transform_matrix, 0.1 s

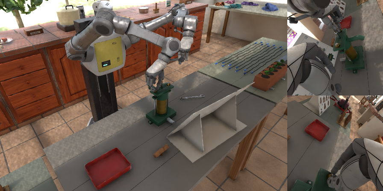R 657 -63 221, 0 -1 -100, -12 -99 1, 1, tips 17 38 134, 17 63 135, 7 47 77, -11 44 69. L 603 202 265, 0 -1 -100, -49 87 -1, 14, tips 16 -30 122, 18 -72 124, 7 -47 80, -11 -44 71. Base. Camera 1269 -652 765, -63 53 -57, 65 76 -3
right matrix: 0.992 -0.122 -0.003 0.657 -0.122 -0.992 -0.005 -0.063 -0.003 0.006 -1.000 0.221; gripper: 0.001; thumb: 0.017 0.038 0.134; index: 0.017 0.063 0.135; middle: 0.007 0.047 0.077; ring: -0.011 0.044 0.069
left matrix: -0.874 -0.486 0.002 0.603 -0.486 0.874 -0.006 0.202 0.001 -0.006 -1.000 0.265; gripper: 0.014; thumb: 0.016 -0.030 0.122; index: 0.018 -0.072 0.124; middle: 0.007 -0.047 0.080; ring: -0.011 -0.044 0.071
base: 0.000 0.000 0.000

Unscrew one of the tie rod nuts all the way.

right matrix: 0.968 0.250 0.003 0.657 0.250 -0.968 0.000 -0.063 0.003 0.001 -1.000 0.221; gripper: 0.000; thumb: 0.018 0.048 0.131; index: 0.019 0.052 0.132; middle: 0.007 0.047 0.074; ring: -0.011 0.044 0.066
left matrix: -0.874 -0.487 0.003 0.603 -0.487 0.874 -0.005 0.203 0.000 -0.006 -1.000 0.265; index: 0.017 -0.072 0.124; middle: 0.007 -0.047 0.079
